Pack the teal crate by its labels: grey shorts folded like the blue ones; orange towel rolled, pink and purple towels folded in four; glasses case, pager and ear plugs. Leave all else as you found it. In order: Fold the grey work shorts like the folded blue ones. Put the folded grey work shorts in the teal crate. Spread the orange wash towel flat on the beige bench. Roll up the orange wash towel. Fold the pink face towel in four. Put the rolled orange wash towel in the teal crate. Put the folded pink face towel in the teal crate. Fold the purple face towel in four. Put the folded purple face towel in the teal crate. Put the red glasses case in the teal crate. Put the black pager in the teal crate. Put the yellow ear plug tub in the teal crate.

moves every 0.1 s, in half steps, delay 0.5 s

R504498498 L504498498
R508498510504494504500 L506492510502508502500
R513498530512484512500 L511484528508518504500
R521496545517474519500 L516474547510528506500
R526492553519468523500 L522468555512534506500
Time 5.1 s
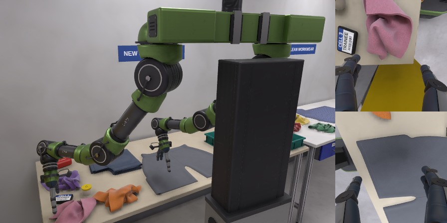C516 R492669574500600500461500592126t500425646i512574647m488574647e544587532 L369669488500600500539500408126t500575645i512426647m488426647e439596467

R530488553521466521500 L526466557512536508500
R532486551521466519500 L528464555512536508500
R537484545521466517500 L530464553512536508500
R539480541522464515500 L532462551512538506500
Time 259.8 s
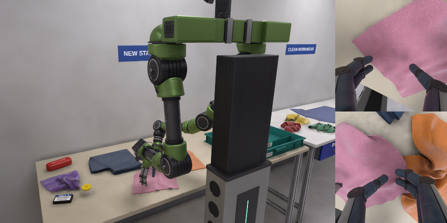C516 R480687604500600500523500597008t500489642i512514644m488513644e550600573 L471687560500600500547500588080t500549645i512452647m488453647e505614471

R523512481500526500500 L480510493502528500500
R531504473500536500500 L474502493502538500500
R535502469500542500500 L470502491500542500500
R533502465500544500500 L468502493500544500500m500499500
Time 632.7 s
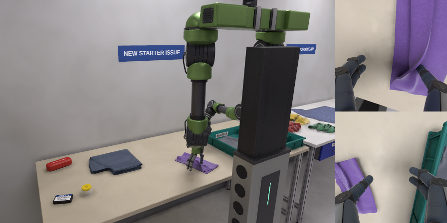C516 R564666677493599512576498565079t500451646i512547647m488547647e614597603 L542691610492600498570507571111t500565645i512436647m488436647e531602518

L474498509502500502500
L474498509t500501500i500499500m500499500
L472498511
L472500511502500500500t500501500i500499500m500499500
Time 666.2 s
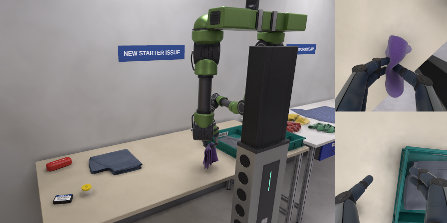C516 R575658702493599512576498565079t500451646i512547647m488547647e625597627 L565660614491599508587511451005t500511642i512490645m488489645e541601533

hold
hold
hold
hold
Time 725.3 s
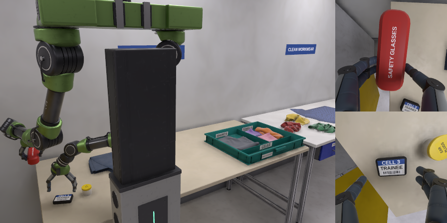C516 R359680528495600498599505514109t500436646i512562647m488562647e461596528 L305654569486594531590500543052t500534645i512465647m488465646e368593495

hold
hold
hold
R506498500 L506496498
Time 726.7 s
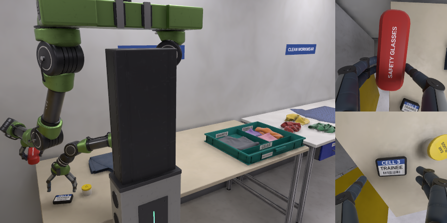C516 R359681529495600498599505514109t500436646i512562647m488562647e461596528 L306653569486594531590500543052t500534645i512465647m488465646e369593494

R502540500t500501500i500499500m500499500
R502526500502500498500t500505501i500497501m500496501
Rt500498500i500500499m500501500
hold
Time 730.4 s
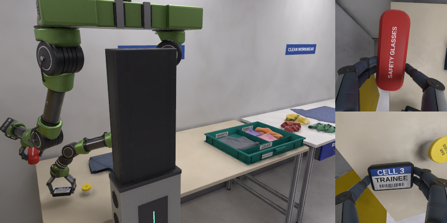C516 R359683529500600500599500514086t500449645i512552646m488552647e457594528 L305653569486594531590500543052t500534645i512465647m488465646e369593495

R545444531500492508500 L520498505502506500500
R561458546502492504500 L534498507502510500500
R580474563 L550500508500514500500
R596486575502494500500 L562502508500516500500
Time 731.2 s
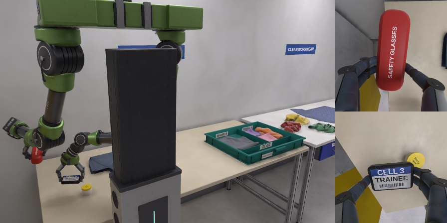C516 R370670538493600500597507522086t500449645i512552646m488552647e475601530 L310653571487594532593500537052t500534645i512465647m488465646e370594495

R605492581 L568504508500518500500
R605492581504496496500 L568504508500518500500
R605492581504496496500 L570502510500518500500
R605492583504494496500 L572502508500518500500
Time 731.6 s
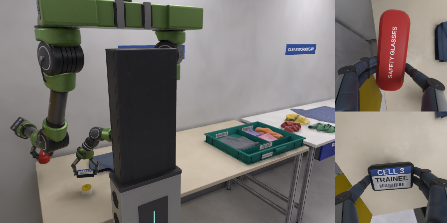C516 R387668552493600501597506525086t500449645i512552646m488552647e488603529 L321654572490594533596500528052t500534645i512465647m488465646e375596493

R605494583504494498500 L570500510502518500500
R605494583504494498500 L570502508502518498500
R603492581504496498500 L572502510502518498500
R600496577504496496500 L586504509500522500500
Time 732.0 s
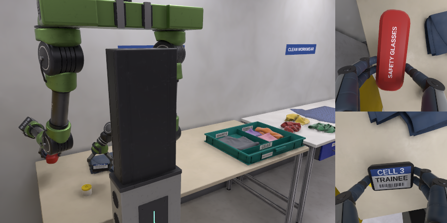C516 R405667567495600503596504528086t500449645i512552646m488552647e499604526 L333655574494594533599500517052t500534645i512465647m488465646e381598492

R596498573502496496500 L604508507498526500500
R592500569 L618508506498530500500
R590500567498498496500 L624508506498532500500
R590500567498498496500 L626510506498532500500
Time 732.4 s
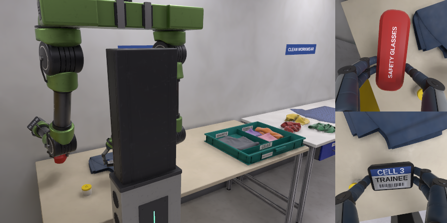C516 R420666579495600505595503531086t500449645i512552646m488552647e502603523 L343655576497594534600500508052t500534645i512465647m488465646e384599491

R588500567 L626510508498532500500
R590500567498496498500 L624510506498532500500
R588500567498496498500 L624508506498532500500
R588500567 L624508506498532500500
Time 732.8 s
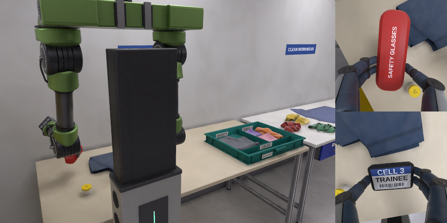C516 R436666591496600505595502533086t500449645i512552646m488552647e502603521 L359657577502594533600500494052t500534645i512465647m488465646e390601489

R588500565498498496500 L626510506498532500500
R590500565498496496500 L626510506498532500500
R588500567 L624510506498532500500
R588500565498496498500 L624508506498532500500
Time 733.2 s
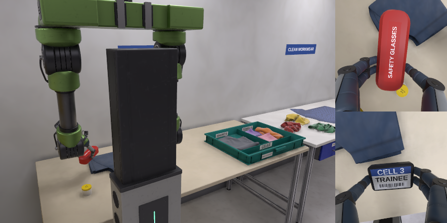C516 R450666602497600504594502534086t500449645i512552646m488552647e499604524 L380658579507595531597501476052t500534645i512465647m488465646e395602487

R588500565498498498500 L624508506498532500500
R588498565498498498500 L624508506498534500500
R588498565498498496500 L624510506498534500500
R588498565498496496500 L624508506498532500500
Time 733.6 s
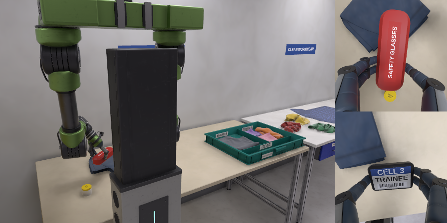C516 R466667614498600503593501536086t500449645i512552646m488552647e497603534 L403661580512595528590501457052t500534645i512465647m488465646e399602488

R584500563 L618508504498530500500
R561498544498498498500 L586504503498522500500
L548502500
hold
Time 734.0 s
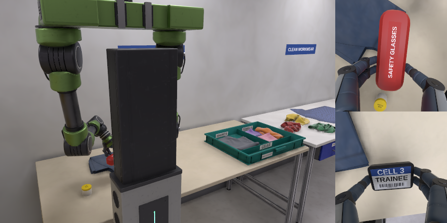C516 R480667625498600501593501537086t500449645i512552646m488552647e498602545 L423662581516596524581501441052t500534645i512465647m488465646e403601492

R502496498
hold
hold
hold
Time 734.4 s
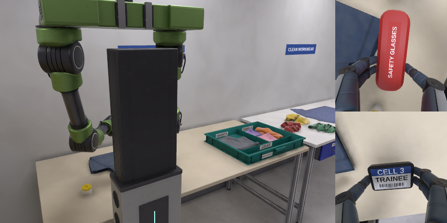C516 R491668633499600500592501539086t500449645i512552646m488552647e501599554 L438664582518596520572500431052t500534645i512465647m488465646e406599498

Lt500475494m500524493
R498498498 L498500498
L496500498
R496498496
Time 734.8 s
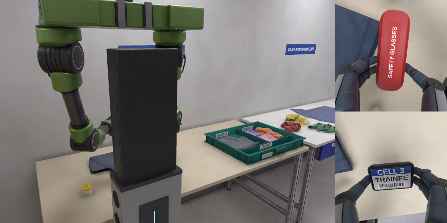C516 R491667633500600500592500539086t500449645i512552646m488552647e501599555 L439664582519596520572500430052t500534645i512465647m488465646e406599498

hold
hold
hold
hold
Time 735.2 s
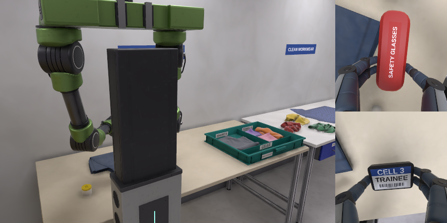C516 R492667634500600500592500539086t500449645i512552646m488552647e501599555 L439664582519596520572500430052t500535645i512466646m488466646e406599498

hold
B500497499
B500492499
B499487498
B499483497
B499479496
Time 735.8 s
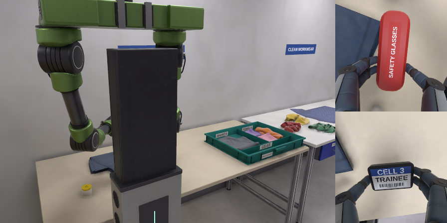C516 R491668633500600500592500539086t500449645i512552646m488552647e501599555 L438664582519596520572500430052t500535645i512466646m488466646e406599498

B499476496
B499472496
B499468495
B499464494
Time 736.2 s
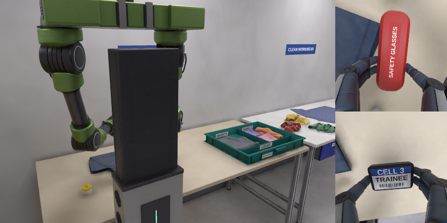C516 R495667635500600500592500538086t500449645i512552646m488552647e506599557 L442664584519596520571500430052t500535645i512466646m488466646e411599501

B499461493
L502498498 B498458493
B498455492
B498452492
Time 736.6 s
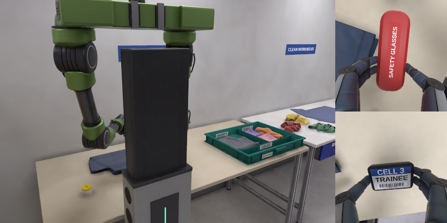C516 R507667640500600500593500537086t500449645i512552646m488552647e517599562 L454664590520596519571500429052t500535645i512466646m488466646e422599507

B498449491
B498447491
B498444491
B497442490
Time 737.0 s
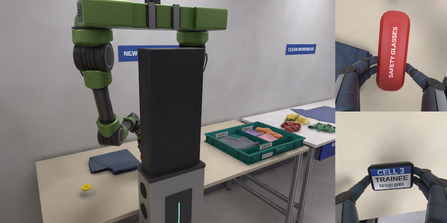C516 R526668648500600500594500535086t500449645i512552646m488552647e536599570 L472664599520596519569500428052t500535645i512466646m488466646e439599517

B497441490
B498439490
B498437489
B497437489
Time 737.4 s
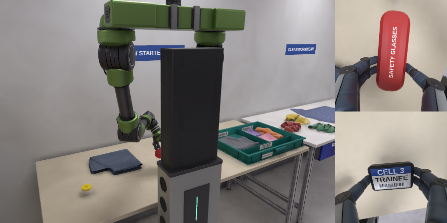C516 R551667657500600500595500533086t500449645i512552646m488552647e559599579 L495664609520596518567500426052t500535645i512466646m488466646e461599529

B497437489
B497436489
B497435489
B497435490
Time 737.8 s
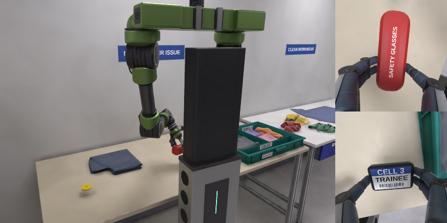C516 R580667666500600500596500530086t500449645i512552646m488552647e586599588 L523664620521596518565500424052t500535645i512466646m488466646e486599541

B497436490
B497437489
B498437489
B498438490
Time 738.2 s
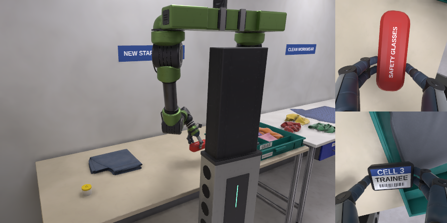C516 R612668675500600500597500526086t500449645i512552646m488552647e614599597 L553664632522596517562500422052t500535645i512466646m488466646e513599554

B497440490
B497442490
B498444490
B498446491
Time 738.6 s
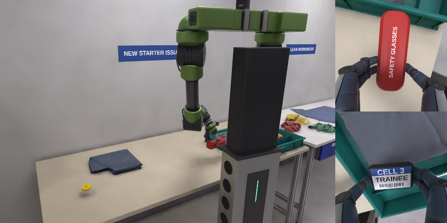C516 R639668683500600500597500523086t500449645i512552646m488552647e636599603 L579664641522596516560500420052t500535645i512466646m488466646e534599562

B498448491
B498450492
B498454492
B498457493
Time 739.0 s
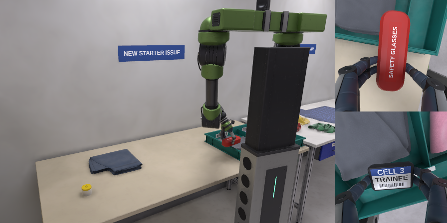C516 R669668690500600500598500520086t500449645i512552646m488552647e663599610 L608664650522596515557500418052t500535645i512466646m488466646e560599573

B498460493
B499463494
B499467494
Lt500473493i500522494m500522494 B499470495
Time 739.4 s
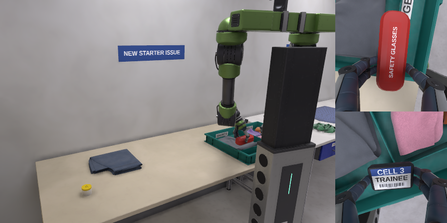C516 R698668695500600500598500517086t500449645i512552646m488552647e693599617 L636664657523596515555500416052t500535645i512466646m488466646e588599583

B499474496
B499478496
B499483497
B499487498
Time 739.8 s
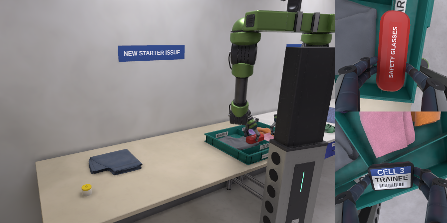C516 R718668699500600500599500515086t500449645i512552646m488552647e710599620 L654664662523596514553500415052t500535645i512466646m488466646e605599588

B500490498
B500494499
hold
hold
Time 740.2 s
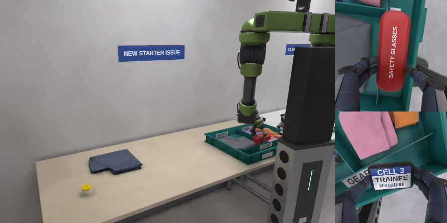C516 R729668700500600500599500514086t500449645i512552646m488552647e718599622 L665664664523596514552500415052t500535645i512466646m488466646e613599591

hold
hold
hold
hold
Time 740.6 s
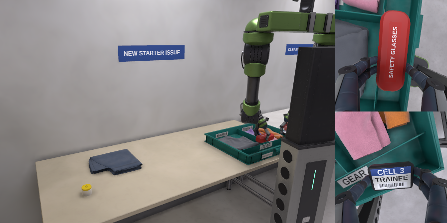C516 R734668701500600500599500514086t500449645i512552646m488552647e723599622 L670664665523596514552500414052t500535645i512466646m488466646e618599592

L502510494498500504500
L502520490496502508500
L504528486494502512500
L504532486494504512500
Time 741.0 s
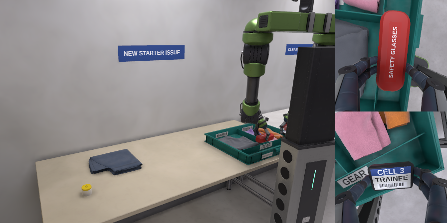C516 R734667701500600500599500514086t500449645i512552646m488552647e723599623 L670664665524596514552500414052t500535645i512466646m488466646e617599592

L504536488494502512500
L502538494494502512500
L502538496494500510500
L500540498494500510500
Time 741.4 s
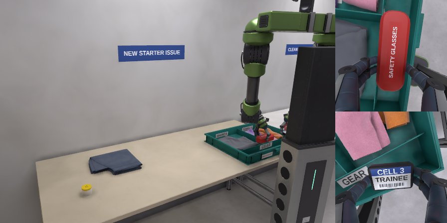C516 R734668701500600500599500514086t500449645i512552646m488552647e723599623 L670666664521597512551500414052t500535645i512466646m488466646e619599593

L500540498494500510500
L500538498496500510500
L498526498
L498514496498500504500
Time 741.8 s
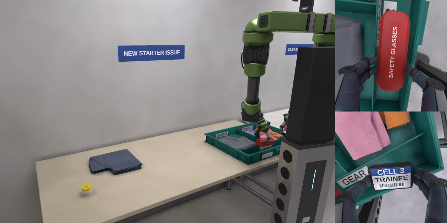C516 R734668701500600500599500514086t500449645i512552646m488552647e723599623 L671671663515598509550500414052t500535645i512466646m488466646e620598596

hold
hold
hold
hold
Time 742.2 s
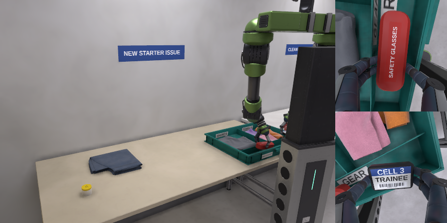C516 R734668701500600500599500514086t500449645i512552646m488552647e723599623 L671678663509599505550500414052t500535645i512466646m488466646e623596600

L498504498
L498508498500500502500
L500512498
L500514498500500502500
L500516498498500502500
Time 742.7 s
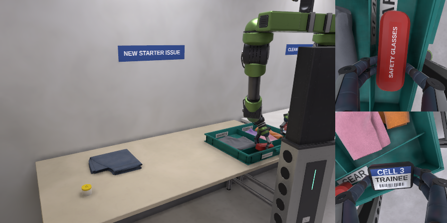C516 R734668701500600500599500514086t500449645i512552646m488552647e723599622 L671680663508600504550500414052t500535645i512466646m488466646e624595602

L498514498498500502500
L498508498
L498504498500500502500
hold
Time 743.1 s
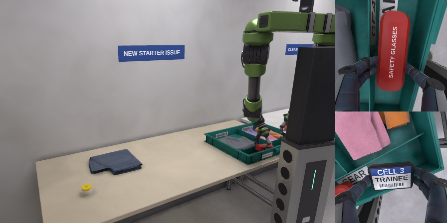C516 R734668701500600500599500514086t500449645i512552646m488552647e723599623 L671682663507600504550500414052t500535645i512466646m488466646e625594603

hold
hold
hold
hold
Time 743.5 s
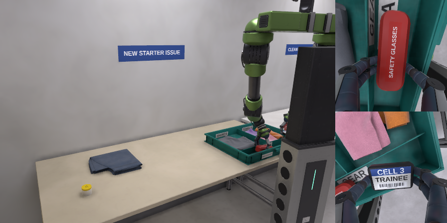C516 R734668701500600500599500514086t500449645i512552646m488552647e723599623 L671684663506600503550500414052t500535645i512466646m488466646e626593605

hold
L498500494
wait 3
Lt500486498i500512498m500511498
Lt500499500i500501500m500501500
Lt500502500i500499500m500499500
Lt500503500i500498500m500498500
Lt500503500i500498500m500498500
Li500499500
Lt500504500i500499500
hold
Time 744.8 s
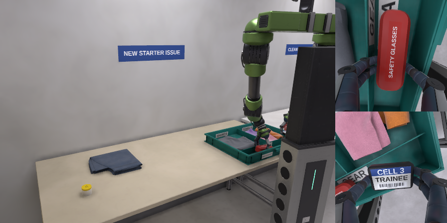C516 R734668701500600500599500514086t500449645i512552646m488552647e723599622 L671684663505600503550500414054t500536645i512465647m488465646e626593605

Lt500505500i500499500m500498500
Lm500497500
Lt500506500
Li500498500
Lt500507500
Lm500496500
Lt500508500
Lt500508500
Lt500509499i500497500m500495500
hold
Lt500509499
Lm500494500
L500494494t500510500i500496500m500493500
L500484494502500498500
L500474492t500511500i500495500m500492500
L500466492502500496500t500510500i500498500
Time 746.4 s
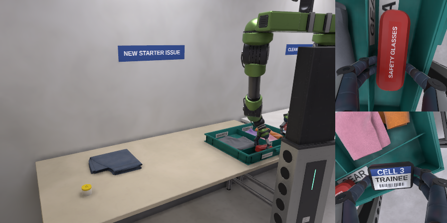C516 R734668701500600500599500514086t500449645i512552646m488552647e723599622 L671684663505600503550500414056t500537645i512464646m488464646e626593605

L498456492504500492500t500512500i500497500m500496500
L492444490508500486500i500498500m500500501
L488432490513500480500t500512500i500495500m500498501
L486426488515500478500
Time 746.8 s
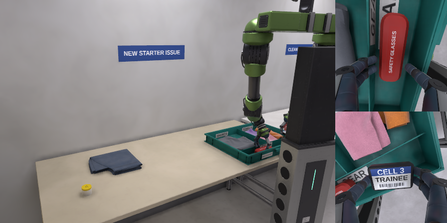C516 R734668701500600500599500514086t500449645i512552646m488552647e723599622 L671683663506600503550500414062t500540644i512461646m488461646e626593604

L488434490513500480500t500498501
L492456494t500492501
hold
Lt500495500
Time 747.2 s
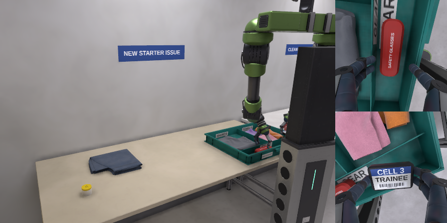C516 R734668701500600500599500514086t500449645i512552646m488552647e723599622 L671674662512599507550500414079t500552645i512457646m488456647e621597597

hold
L498498498
R496498496 L494498496500498498500
R490504490500494500500 L476498495500488500500
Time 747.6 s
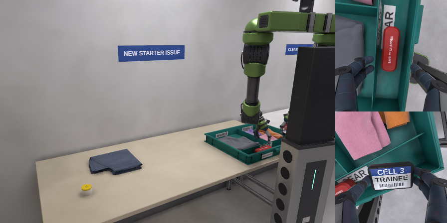C516 R734667701500600500599500514086t500449645i512552646m488552647e723599623 L669666662520597512550500414078t500550646i512455646m488455647e618600591

R484510485500488500500 L458496495500474500500i500499500m500499500
R479514481500484500500 L442496496498464500500
R477516481500482500500 L436494496498460500500t500501500
R475516481500480500500 L434494496498458502500i500499500m500499500
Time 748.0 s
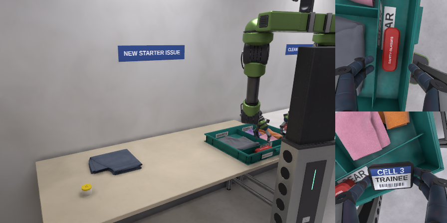C516 R734668701500600500599500514086t500449645i512552646m488552647e723599623 L669666662520597512550500414075t500547645i512455646m488455647e617600590

R475518479500480500500 L432496496500458502500
R477518479500480500500 L432496496500456502500m500499500
R477518479500482500500 L432494496500456502500t500501500i500499500m500498500
R477518479500482500500 L434494494498458502500
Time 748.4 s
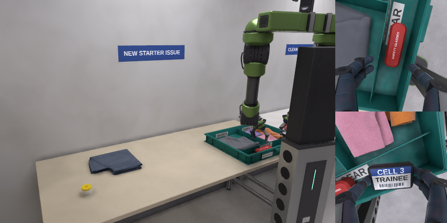C516 R732669699500600500598500520086t500449645i512552646m488552647e723600622 L663666662519597514562500421076t500547645i512454646m488454647e615601587

R477518479500480500500 L434494494498458502500t500501500i500499500
R477518479500480500500 L434494496498458502500i500499500
R477518481500482500500 L432496494498456502500t500501500i500499500
R480522485500486500500 L428498494498456502500i500499500
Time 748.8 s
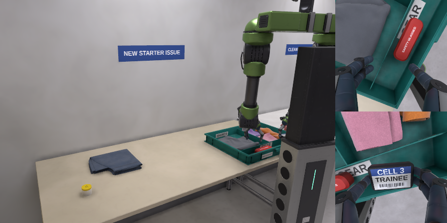C516 R728673696500600500595500531086t500449645i512552646m488552647e721600621 L652665661514597517579500438077t500548645i512454646m488454647e611602580

R488526490502490500500 L424502490496456502500t500501500i500499500m500499500
R494528494 L422502487494458500500i500499500
R496530494500496500500 L422504485492458500500t500501500i500499500
R496530496500496500500 L422504485492456500500i500499500
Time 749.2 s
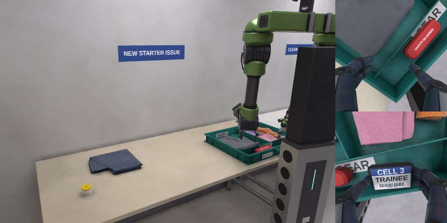C516 R725676694500600500591500541086t500449645i512552646m488552647e720600619 L641664661509598519591500459079t500549645i512453646m488452647e609603573

R496530496500496500500 L420504485490456502500t500501500i500498500m500499500
R496530496500496500500 L420504485492456502500i500499500
R496530496 L420504487492456502500t500501500i500499500m500498500
R496530496500496500500 L420504485492456502500
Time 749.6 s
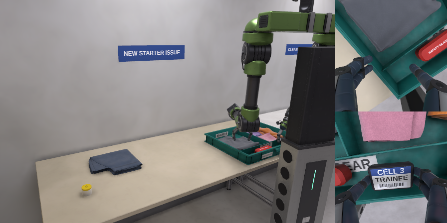C516 R723680692500600500589500546086t500449645i512552646m488552647e719601619 L629664660504598518598499482080t500549646i512452646m488452647e608604567

R496528496 L424504486492460502500
R498526496 L444502490494470502500
R498522496502498500500
R500518498
